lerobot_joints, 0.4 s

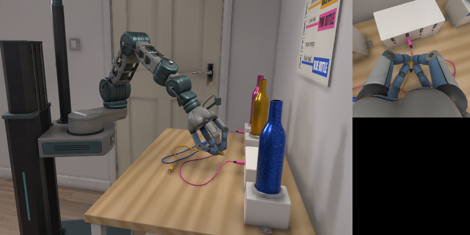R joints -43 98 32 95 -9 13 126, 563 -329 73, 49 -42 -76, -87 -19 -46, 15, tips 0 -16 156, 15 0 155, 0 18 156, -19 0 156. Torso joints 482. Base. Camera 298 -1216 409, 12 96 -24, 99 -12 2
{"j1.pos": -43.2, "j2.pos": 97.7, "j3.pos": 32.2, "j4.pos": 95.0, "j5.pos": -9.5, "j6.pos": 13.3, "j7.pos": 126.0, "grip.pos": 9, "thumb_x.pos": 0.0, "thumb_y.pos": -16.0, "thumb_z.pos": 155.8, "index_x.pos": 14.5, "index_y.pos": 0.0, "index_z.pos": 154.6, "middle_x.pos": 0.0, "middle_y.pos": 18.2, "middle_z.pos": 156.2, "ring_x.pos": -18.5, "ring_y.pos": 0.0, "ring_z.pos": 156.0, "t1.pos": 482.4, "forward.pos": 0.0, "left.pos": 0.0, "turn_left.pos": 0.0}

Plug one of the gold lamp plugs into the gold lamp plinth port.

{"j1.pos": -41.4, "j2.pos": 83.9, "j3.pos": 33.2, "j4.pos": 86.0, "j5.pos": 6.0, "j6.pos": 23.3, "j7.pos": 139.4, "grip.pos": 0, "thumb_x.pos": 0.0, "thumb_y.pos": -15.8, "thumb_z.pos": 155.7, "index_x.pos": 14.6, "index_y.pos": 0.0, "index_z.pos": 154.6, "middle_x.pos": 0.0, "middle_y.pos": 14.0, "middle_z.pos": 154.3, "ring_x.pos": -14.2, "ring_y.pos": 0.0, "ring_z.pos": 154.1, "t1.pos": 482.4, "forward.pos": 0.0, "left.pos": 0.0, "turn_left.pos": 0.0}
